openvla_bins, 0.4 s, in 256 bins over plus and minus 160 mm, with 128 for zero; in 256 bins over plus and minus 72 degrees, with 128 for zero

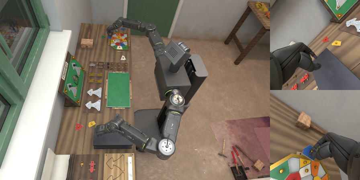R -248 -537 1744, -12 57 81, -95 -32 8, 1, tips 13 28 105, 13 47 106, 5 38 54, -8 35 48, -18 34 44. L -216 272 1143, -11 57 81, 99 11 6, 10, tips 13 -24 105, 13 -56 105, 5 -36 62, -8 -34 56, -18 -33 50. Base. Camera 1251, 11 -57 -81

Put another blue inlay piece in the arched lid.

128 128 127 128 128 128 0 128 128 128 128 128 128 128 128 128 128 128 128 128 128 128 128 129 128 128 128 128 32 128 128 128 128 128 128 128 128 128 128 128 128 128 128 128 152 171 120
